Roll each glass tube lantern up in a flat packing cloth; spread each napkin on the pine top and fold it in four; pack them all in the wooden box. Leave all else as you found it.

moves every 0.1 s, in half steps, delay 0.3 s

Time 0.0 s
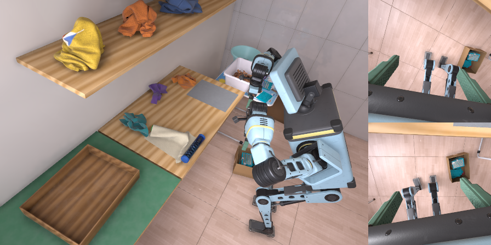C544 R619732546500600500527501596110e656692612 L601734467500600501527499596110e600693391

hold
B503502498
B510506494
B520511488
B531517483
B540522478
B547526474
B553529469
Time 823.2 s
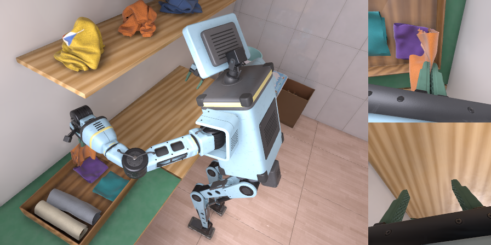C544 R534738586467594492583524450080e616722615 L401737446480597511424477561003e473697394

L465504458503490499500
L465504461503488499500
L469506463502488501500
L471508466502490501500
L475512471502492501500
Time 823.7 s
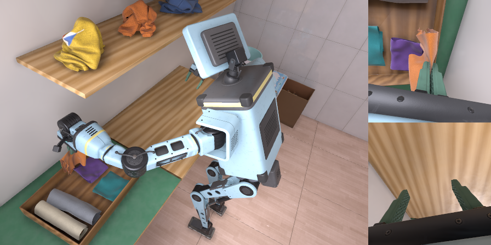C544 R534738586467594492583524450080e616722615 L391738435478597512418475552003e472696395

L480518479501494503500
L486522485
L490526489500498500500
L493530496502498501500
L497532501
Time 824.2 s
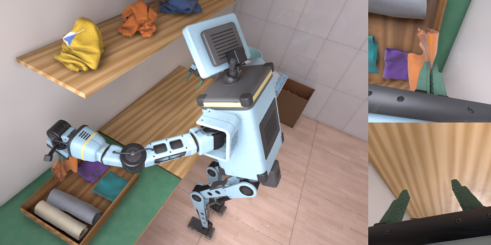C544 R534738586467594492583524450080e616722615 L384741426477597512414474544003e471697399

L497530501
L499526502
L499522502
L500518500
L498512499
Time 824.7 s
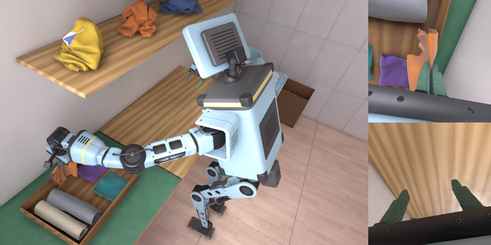C544 R534738586467594492583524450080e616722615 L382749425476596512414473543003e471700401

L498508499
L500504500
hold
hold
hold
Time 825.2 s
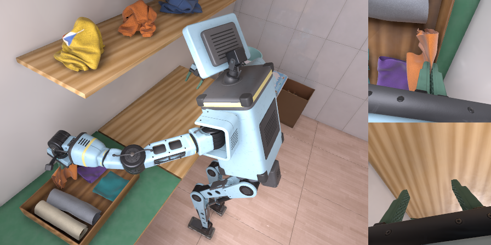C544 R534738586467594492583524450080e616722615 L382753425476596512414473543003e470701402

hold
hold
hold
hold
hold
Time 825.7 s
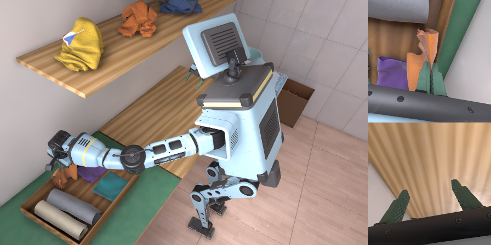C544 R534738586467594492583524450080e616722615 L382753425476596512414473543003e471701401

L501502498
L504506498
L505510496
L507512492
L511514493
L514516492501500503500
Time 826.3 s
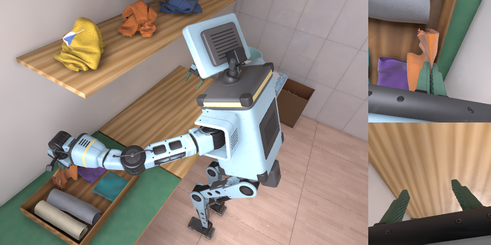C544 R534738586467594492583524450080e616722615 L382754425476596512414473543003e471702401

L515516490
L516514489
L518514490
L520516491502500501500
L520516491e516496470
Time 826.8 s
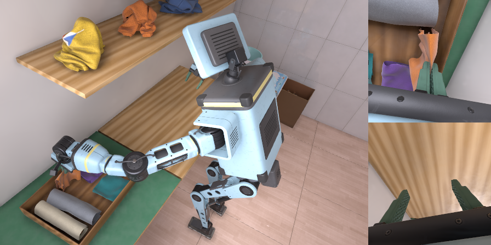C544 R534738586467594492583524450080e616722615 L386758423475596512414472543003e474704395

L519516492501500503500
L516516493502500504500
L517518491
L515518490502500504500
L514518492
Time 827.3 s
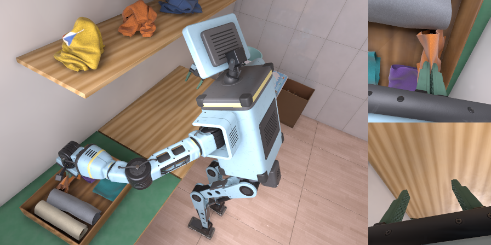C544 R534738586468594492583524450080e616722615 L391762420473595513415470543003e478704388

L514516492501500503500
L512514496501500503500
L509512496
L504506498502500501500
L503504499
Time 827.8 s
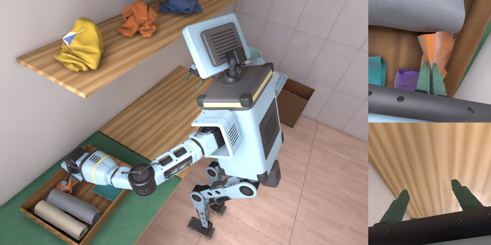C544 R534738586467594492583524450080e616722615 L395767418470594515416467542003e482704382

hold
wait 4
L498498499
hold
hold
hold
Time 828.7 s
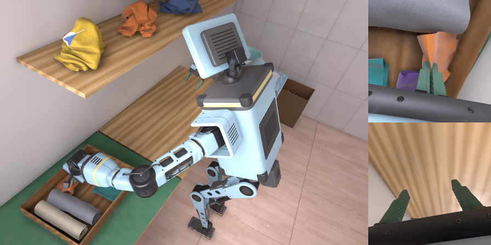C544 R534738586467594492583524450080e616722615 L396769418470594515416466542003e483704380

hold
hold
L502502501
L504506500501500503500
L507510497501500505500
L510514495503500507500
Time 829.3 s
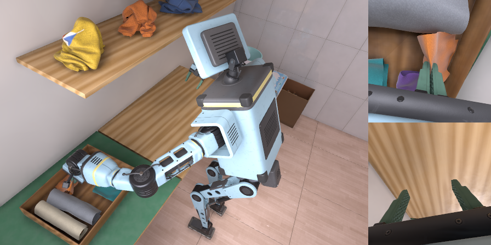C544 R534738586467594492583524450080e616722615 L395768417470594515416466542003e483704380

L513516494503500507500
L512516496503500507500
L512516496503500507500
L514516497504500505500
L512516496503500507500
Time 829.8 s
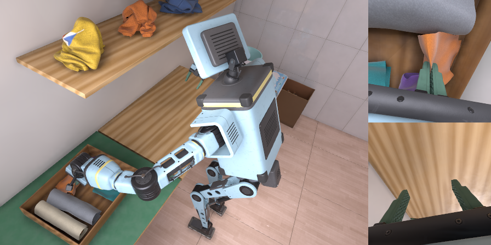C544 R534738586467594492583524450080e616722615 L398771417466592517417462541003e486704377

L512516496503500507500
L511516497503500507500
L509514496503500507500
L509514496503502507500
L509514496503500507500
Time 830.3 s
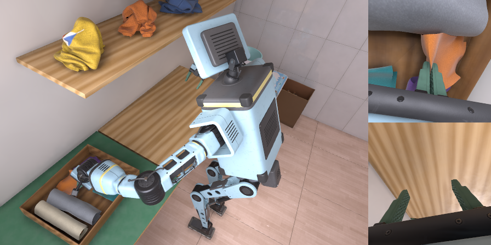C544 R534738586467594492583524450080e616722615 L401776416460590520420456540003e489703373

L509512496503500507500
L511512497503500507500
L507508497504500505500
L504506498
hold
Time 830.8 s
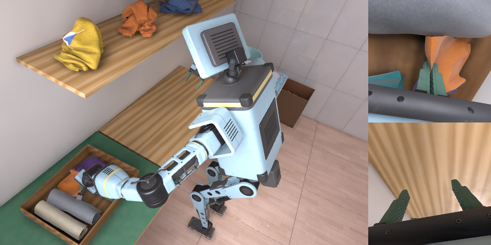C544 R534738586467594492583524450080e616722615 L404779415455586522423450539003e492702370

hold
hold
hold
L502500501499500502500
L504500500
L509498496
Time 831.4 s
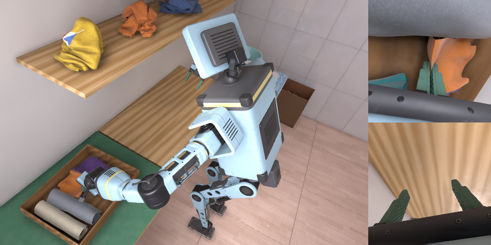C544 R534738586467594492583524450080e616722615 L405781414453585524424447538003e493702369

L510496495502500501500
L512498496
L512498496502500501500
L509498496
L507500497
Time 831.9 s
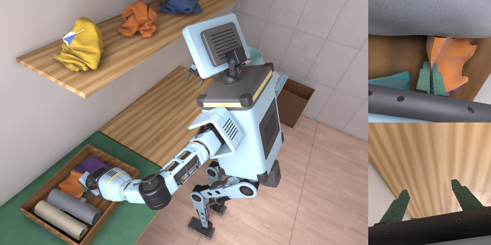C544 R534738586467594492583524450080e616722615 L407780414452584524424446538003e494700367

hold
hold
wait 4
L500498500499500502504
hold
L501498498500500500507
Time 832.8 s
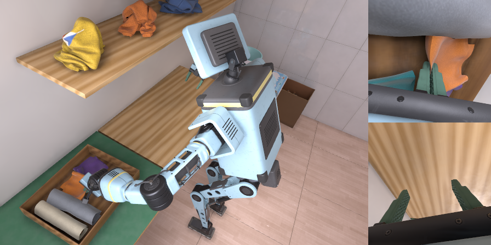C544 R534738586467594492583524450080e616722615 L408780413452584525425446537003e495699366

L502498497
L503496495500500500506
L506494494498500499500
L510494492498500496503
L514494492499500495500
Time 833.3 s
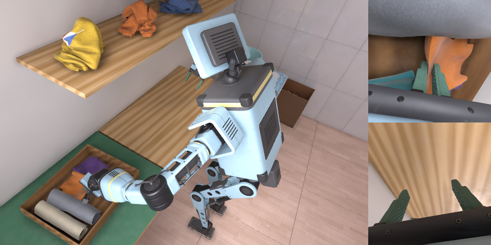C544 R534738586467594492583524450080e616722615 L409780412451584524425446537016e496699366

L516494489497500493500
L517494487496500491500
L520492486496500491504
L520490486495500490500
L521488485494500487503
